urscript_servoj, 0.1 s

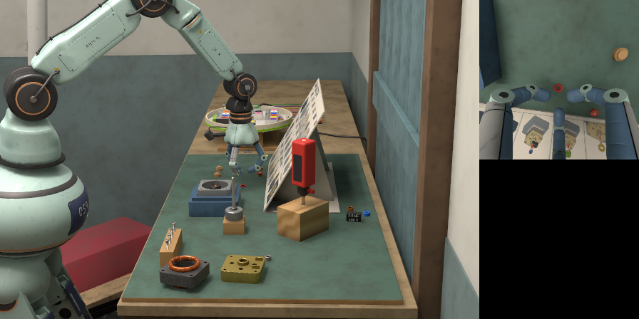R joints -25 44 94 -4 38 -41, 482 233 51, 0 0 -100, 34 94 0, 28, tips 0 -22 132, 19 11 132, -19 11 132. Torso joints 306. Base. Camera 614 -1718 693, -7 95 -29, 100 6 -2
servoj([-0.4399, 0.7640, 1.6340, -0.0725, 0.6579, -0.7243])
rq_move(205)
set_thumb([0.000, -0.022, 0.132])
set_index([0.019, 0.011, 0.132])
set_middle([-0.019, 0.011, 0.132])
set_torso([0.306])
set_base([0.000, 0.000, 0.0000])

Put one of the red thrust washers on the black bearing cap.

servoj([-0.4393, 0.7695, 1.6339, -0.0722, 0.6520, -0.7258])
